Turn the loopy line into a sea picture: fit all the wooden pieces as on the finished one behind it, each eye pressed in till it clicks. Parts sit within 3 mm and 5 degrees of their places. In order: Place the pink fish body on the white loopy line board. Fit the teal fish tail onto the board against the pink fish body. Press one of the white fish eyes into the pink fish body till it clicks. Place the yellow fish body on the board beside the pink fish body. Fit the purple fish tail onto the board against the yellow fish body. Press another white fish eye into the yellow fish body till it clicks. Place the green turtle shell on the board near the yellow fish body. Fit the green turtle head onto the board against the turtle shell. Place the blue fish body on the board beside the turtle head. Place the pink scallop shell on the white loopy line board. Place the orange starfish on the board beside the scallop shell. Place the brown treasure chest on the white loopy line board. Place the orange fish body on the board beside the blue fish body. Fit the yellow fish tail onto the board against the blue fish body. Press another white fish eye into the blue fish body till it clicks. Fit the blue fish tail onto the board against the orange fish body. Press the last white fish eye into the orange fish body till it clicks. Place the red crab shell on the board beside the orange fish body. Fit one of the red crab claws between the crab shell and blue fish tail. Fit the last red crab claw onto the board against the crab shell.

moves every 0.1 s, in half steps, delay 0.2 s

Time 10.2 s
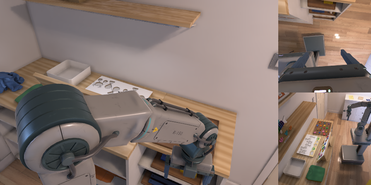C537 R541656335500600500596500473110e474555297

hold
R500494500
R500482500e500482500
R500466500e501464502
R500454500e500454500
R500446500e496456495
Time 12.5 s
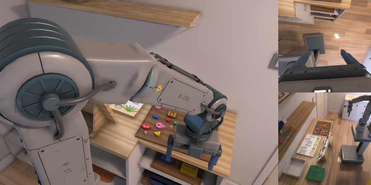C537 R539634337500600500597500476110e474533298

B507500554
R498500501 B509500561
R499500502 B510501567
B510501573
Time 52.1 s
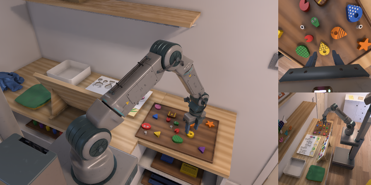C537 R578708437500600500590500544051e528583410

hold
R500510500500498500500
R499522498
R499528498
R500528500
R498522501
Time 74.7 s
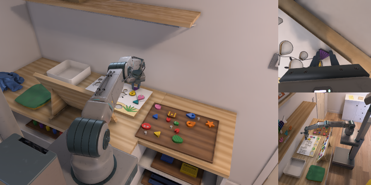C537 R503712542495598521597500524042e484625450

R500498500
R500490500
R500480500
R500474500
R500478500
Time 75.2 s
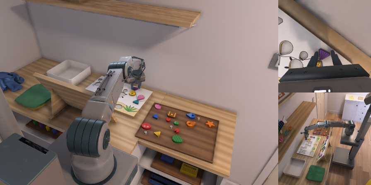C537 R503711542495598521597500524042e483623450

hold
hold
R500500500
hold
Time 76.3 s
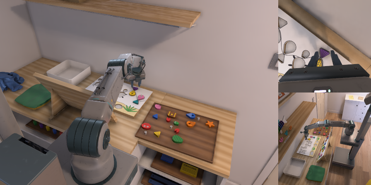C537 R503708541495598522597500524021e483620449

R577492443496494499500
R594496430494492500500
R602498423493492498500
R602498423493492498500e549468477
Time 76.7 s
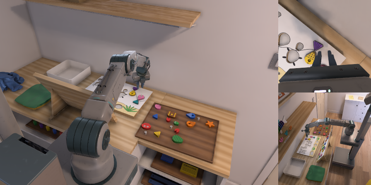C537 R518706530495598518596500528021e491610446

R602500421493492498500
R602502423493492498500
R604502423493492498500
R603500421493490496500
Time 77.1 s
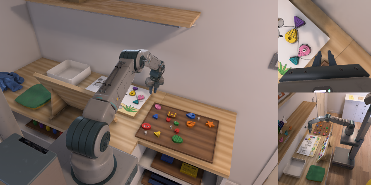C537 R539706513495599514594500534021e503604440

R602500421493490496500
R600500422493492496500
R602500423493492498500
R602500423493492498500
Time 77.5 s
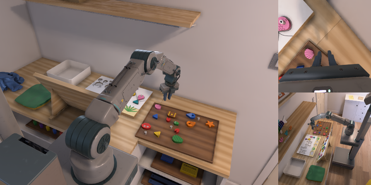C537 R561706497497600508592500540021e514603434

R602500421493492496500
R598500424493492496500
R592502430495492497500e542528473
R583506437495492497500e538532474
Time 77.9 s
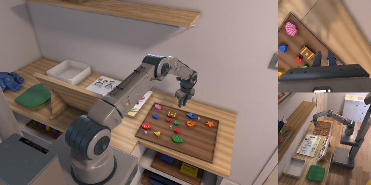C537 R580706482498600504589500545021e526606426

R565508451495494497500
R546508465
R525508480499498498500
R512506490
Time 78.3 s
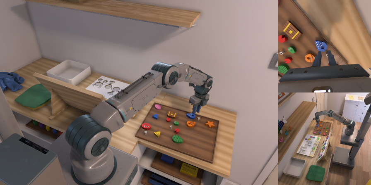C537 R595707470499600500587500549021e533613421

hold
R502498499
hold
hold
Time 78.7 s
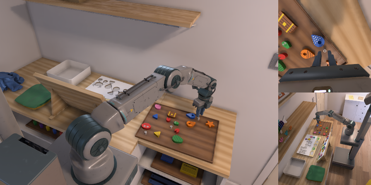C537 R598708468500600500587500550021e534613420

hold
R500512500
R500522500
R502528499
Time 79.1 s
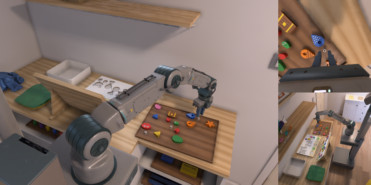C537 R598709468500600500587500550021e534614420

R502526499
R500522500
R500514500
hold
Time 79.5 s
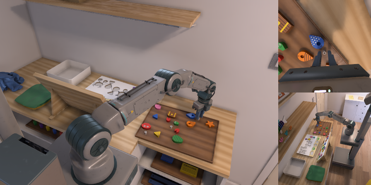C537 R598714468500600500587500550021e534618420

hold
hold
R499500502500502500479
hold
R500500500
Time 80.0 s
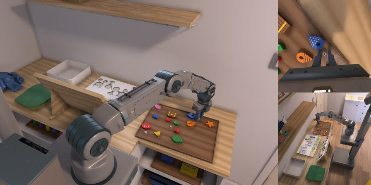C537 R598715468500600500587500549011e535619420

hold
R499496498
R500490500
R497478503
R489464505
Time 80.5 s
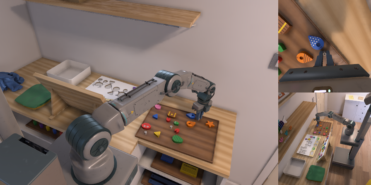C537 R598714468500600500587500549011e534618420

R467454516500504500500
R437452534498508501500
R409462551498510501500
R393478560500512500500
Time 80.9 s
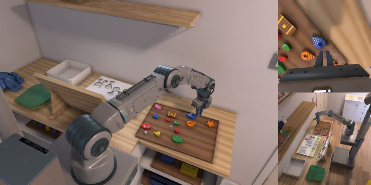C537 R594707470500600501588500547011e530608423

R387492561500512500500
R385498562500514500500e427472543
R384500564500514500500e425480542
R384498564500514500500e427486537
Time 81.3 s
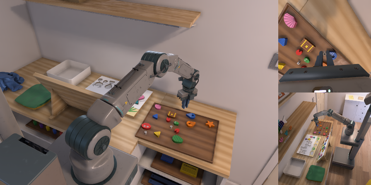C537 R571703483500600500592500540011e515599431

R385500562501512502500e428492532
R385500562501512502500e430496530
R384500564500514500500
R384500564500514500500
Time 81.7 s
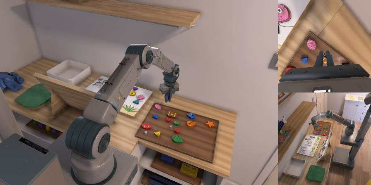C537 R547703497500600500595500530011e500597439

R383500563500512500500
R385500562501512502500
R389500561502512501500
R396500557502512499500
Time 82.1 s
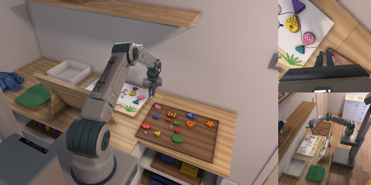C537 R519703512500600500598500520011e486599445

R412504548500510500500
R431508535500508500500
R455510524
R475506514501502502500
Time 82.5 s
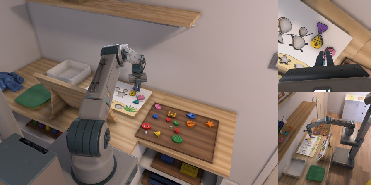C537 R500704522500600500599500512011e476605448

R491504505
R498502501
hold
R500500500
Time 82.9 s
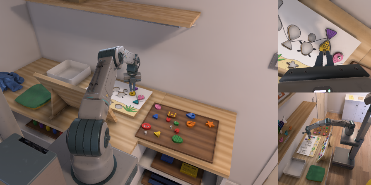C537 R497705524500600500599500511011e474607449

hold
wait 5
R500506500
R498512501
R498514501
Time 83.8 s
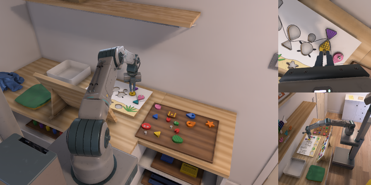C537 R497705524499600500599500511011e474608449

R498512501
R499512498
R500512500499504498500
R500510500499518498500
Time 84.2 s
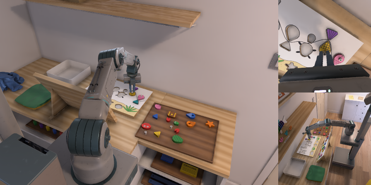C537 R497708524500600500599500511011e474610449

R500512500500530500500
R500512500501538502500
R500512500500534500500
R500510500500508500500
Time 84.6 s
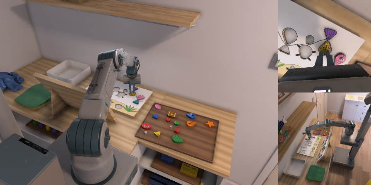C537 R497709524500600500600500492011e474611450

R500510500500478500500e496506501
R500510500500464500500
R499510498500460500500
R499508498500460500500
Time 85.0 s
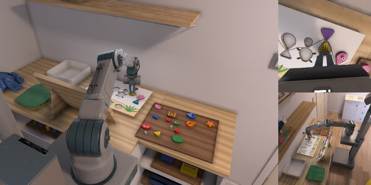C537 R497710524500600500600500496011e473612450

R499506498500462500500
R500508500498476501500
R500506500498490501500
hold
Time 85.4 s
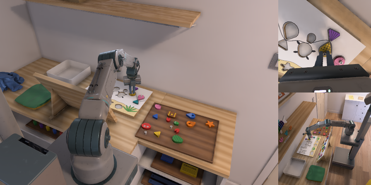C537 R497710524500600501597500523011e474611450

hold
R499500498
R499496498
R500496500
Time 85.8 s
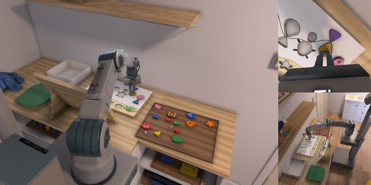C537 R497710524500600500597500525011e474611450

hold
R502500499
R502504499
R500504500
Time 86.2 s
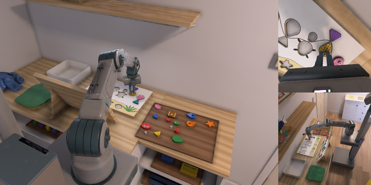C537 R497710524500600500597500525011e474611450

hold
hold
R500502500500500500540
R500502500500500500540
R500500500500500500529
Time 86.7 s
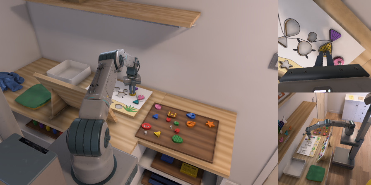C537 R497710524500600500597500525012e474611450

hold
R500496500
R500494500
R504486493
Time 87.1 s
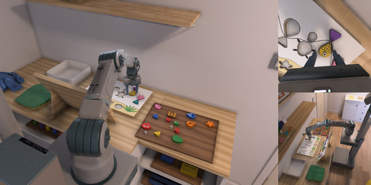C537 R497710524500600500597500525054e474611450

R511476482500496500500
R526474463500490500500
R545480434500484500500
R561488411500478500500
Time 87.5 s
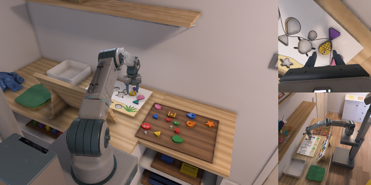C537 R499706520500600500596500528054e475604448

R569494398500474500500
R572500393500474500500
R571500391498474501500
R569500391498474501500
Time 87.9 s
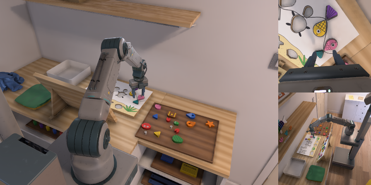C537 R511705503500600500590500543054e484588440

R569500391500474500500e554456457
R571500391500474500500
R569500391498474499500
R569500391498472499500
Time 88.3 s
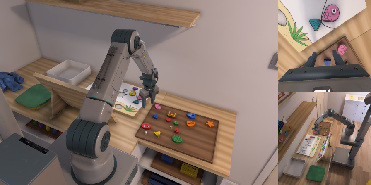C537 R525705479500600501580500559054e496578431

R569500391498472501500
R569500391500474500500
R569500391500474500500
R567502396498476501500
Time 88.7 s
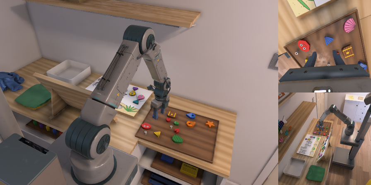C537 R539705456500600500567500574054e510572418

R561508404498478501500
R551512420500480500500
R538516440500484500500
R524514461498490501500
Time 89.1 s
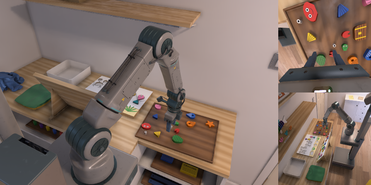C537 R554706434500600500551500586054e522571405

R511510482
R504506493500498500500
R501502498
hold
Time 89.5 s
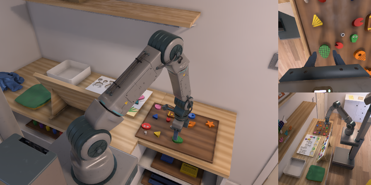C537 R557708428500600500547500588054e526572402

hold
hold
hold
R500512500
R498522501
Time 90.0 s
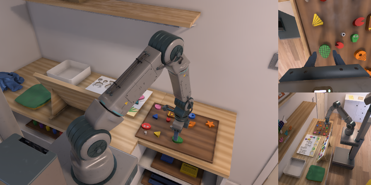C537 R557708428500600500547500588054e526572402

R498528501
R501528502
R500522500
R500512500
